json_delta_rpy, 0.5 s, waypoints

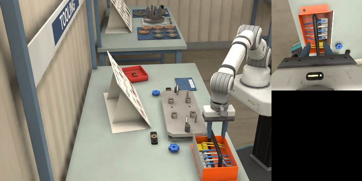R 625 426 155, 0 0 -100, 93 -36 0, 44. Camera 1286 1265 905, -32 -82 -47, -92 38 -3

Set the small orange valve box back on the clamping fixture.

{"arm": {"position": {"x": 0.9, "y": 1.1, "z": -45.2}, "rotation": {"roll": 0.4, "pitch": 0.0, "yaw": -0.5}}}
